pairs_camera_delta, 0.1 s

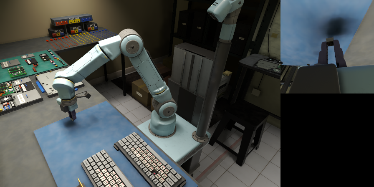R -325 113 903, 0 83 55, -82 -32 48, 15. Camera 1508, 1 -83 -56

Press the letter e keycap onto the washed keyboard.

position x=+31 y=-2 z=-28 rotation rx=+0.0 ry=-5.0 rz=-3.3 grip=-3
